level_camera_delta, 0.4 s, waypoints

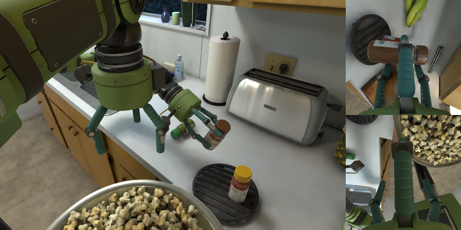R -74 247 273, 0 100 0, 2 0 -100, 102. L 112 349 402, 68 43 -60, 60 -79 11, 58. Camera 503, 0 57 82, 100 1 0

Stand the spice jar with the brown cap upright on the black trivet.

R500500500 L481531423464507472490
